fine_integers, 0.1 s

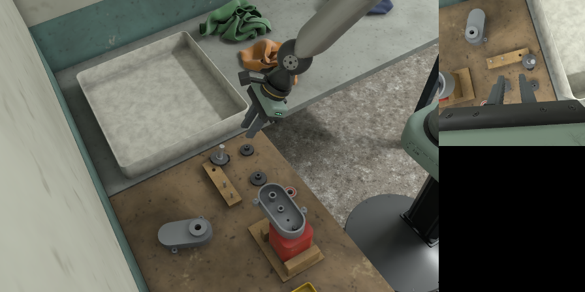R 509 -247 191, 49 -10 -87, -19 -98 1, 24. Camera 832 335 987, -23 -57 -79, -87 48 -9
50857,-24724,19139,29668,-2731,7961,2429

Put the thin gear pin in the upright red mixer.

54144,-22662,15839,29795,-2218,7998,2429
